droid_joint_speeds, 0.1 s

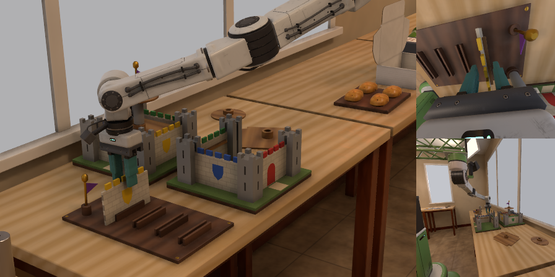R joints -78 73 97 36 -84 -74 129, 689 515 100, -4 -1 -100, 100 0 -4, 34. Torso joints 560. Base. Camera -371 1609 771, 56 -75 -35, -81 -59 -2

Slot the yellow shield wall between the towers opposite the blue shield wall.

[-0.12, 0.01, 0.04, 0.24, 0.06, 0.09, -0.06, 0.64, 0.000, 0.000, 0.000, 0.00]
